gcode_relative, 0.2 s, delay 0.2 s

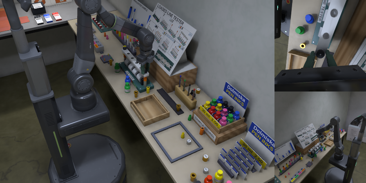R 440 -47 147, 0 0 -100, 92 38 0, 33. Base. Camera -170 -1174 1088, 33 68 -65, 89 -45 -1

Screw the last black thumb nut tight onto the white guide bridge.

G91 G1 X-0.7 Y-0.4 Z-0.4 A0.0 B0.0 C0.0 S14.4
